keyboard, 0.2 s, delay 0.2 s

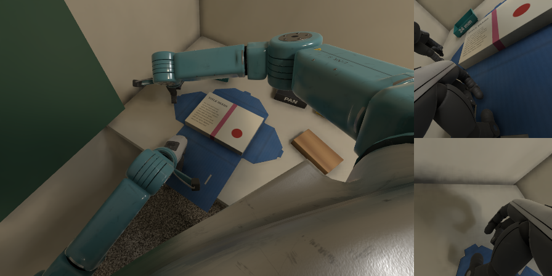R -107 525 484, -1 100 -1, 7 1 100, 23, tips 16 20 107, 17 73 107, 6 44 74. L -76 549 244, 1 100 4, -13 4 -99, 11, tips 17 -28 106, 18 -66 107, 6 -43 74. Base. Head -29 60. Camera 546, 0 87 50, 100 0 0

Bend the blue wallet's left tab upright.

R> f3 w1 i1 e7 x1
